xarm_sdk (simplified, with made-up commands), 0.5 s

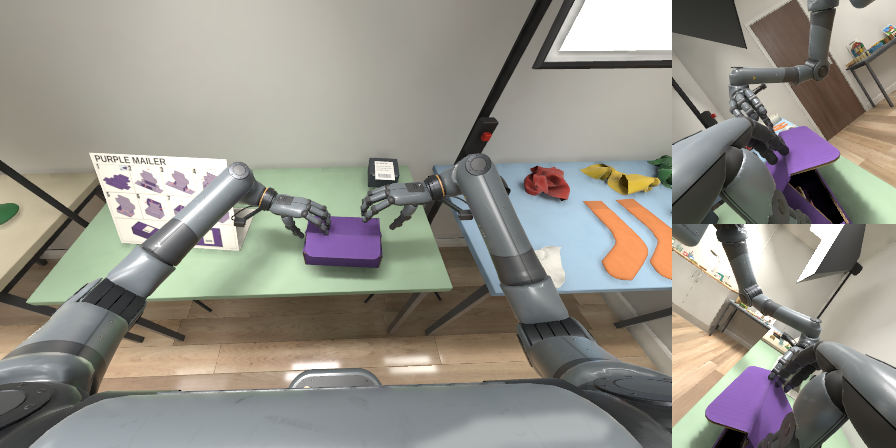R 493 -129 201, -7 48 -87, 2 88 48, 75, tips 16 2 124, 28 93 125, 6 94 125, -17 94 121. L 506 56 140, -16 -47 -87, 13 86 -49, 71, tips 17 -3 124, 28 -91 125, 6 -90 125, -16 -90 121. Base. Head -1 52. Camera 125 -2 661, 62 -1 -79, -2 -100 0
right.set_servo_cartesian([492.8, -129.0, 200.7, 151.1, -4.4, -179.0])
right.set_gripper_position(660)
right.move_thumb(16.2, 2.2, 124.2)
right.move_index(27.8, 92.9, 125.0)
right.move_middle(5.6, 93.6, 124.5)
right.move_ring(-16.8, 93.5, 121.3)
left.set_servo_cartesian([505.8, 56.3, 139.9, -150.4, -4.4, 169.0])
left.set_gripper_position(625)
left.move_thumb(16.8, -3.2, 123.6)
left.move_index(27.6, -90.6, 124.7)
left.move_middle(5.6, -90.0, 124.8)
left.move_ring(-16.5, -90.1, 121.3)
base.move(0.0, 0.0, 0.0)
head.move(-1.4, 52.0)

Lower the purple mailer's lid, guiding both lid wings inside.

right.set_servo_cartesian([495.9, -101.1, 205.1, 165.4, -10.5, -209.2])
right.set_gripper_position(787)
right.move_thumb(16.8, -6.8, 124.1)
right.move_index(28.1, 99.6, 125.0)
right.move_middle(5.6, 100.3, 124.6)
right.move_ring(-17.0, 100.0, 121.3)
left.set_servo_cartesian([505.7, 56.6, 139.4, -150.5, -4.4, 169.0])
left.set_gripper_position(619)
left.move_thumb(16.9, -3.1, 123.6)
left.move_index(27.6, -89.2, 124.8)
left.move_middle(5.6, -90.2, 124.8)
left.move_ring(-16.8, -90.3, 121.3)
head.move(-1.6, 52.0)
